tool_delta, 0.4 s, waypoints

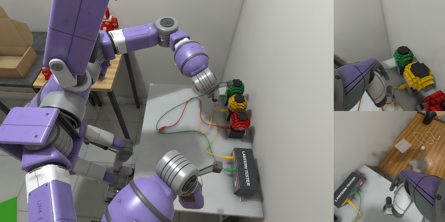R 80 629 184, 24 74 63, 8 63 -77, 9, tips 18 29 106, 18 64 107, 7 43 74, -10 40 66. L 203 720 560, 32 92 -21, -8 -19 -98, 9, tips 17 -30 106, 18 -64 108, 6 -43 69, -10 -42 61. Base. Camera 823, -2 81 58, 100 2 0

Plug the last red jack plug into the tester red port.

R467464545461523544501t500500500i500500500m500500500r500500500 L479464423464491509499t500500500i500500500m500500505r500502505 B500500500
